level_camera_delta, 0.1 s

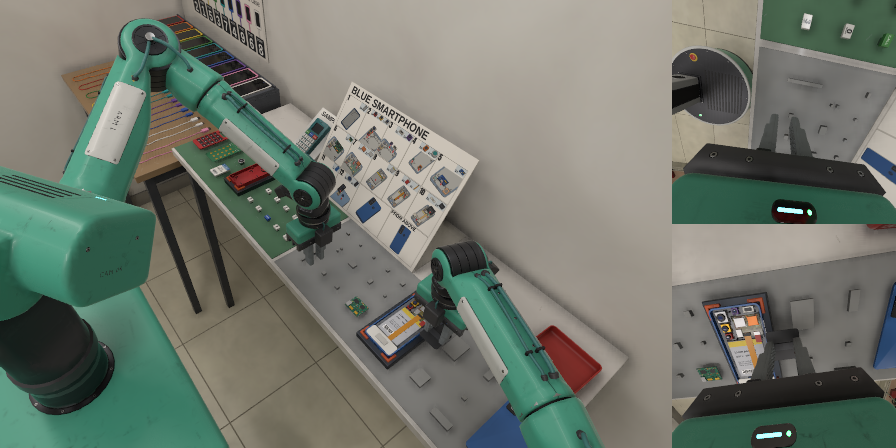R 206 785 473, -1 100 0, 65 0 -76, 27. L -42 774 657, -1 100 0, 79 1 62, 17. Base. Camera 839, 1 71 70, 100 -1 0

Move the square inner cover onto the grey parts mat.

R503500472500501500496 L500500500 B500500500
